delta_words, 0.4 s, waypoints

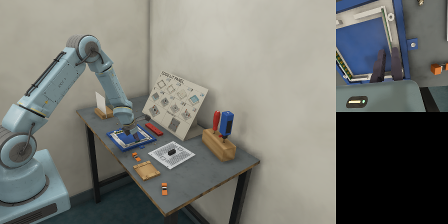R -132 647 1040, 29 93 22, 59 1 -81, 13. Base. Camera 1481, 2 43 90, 100 -4 0

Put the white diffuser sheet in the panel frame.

R up 8 tipleft 1 B500500500
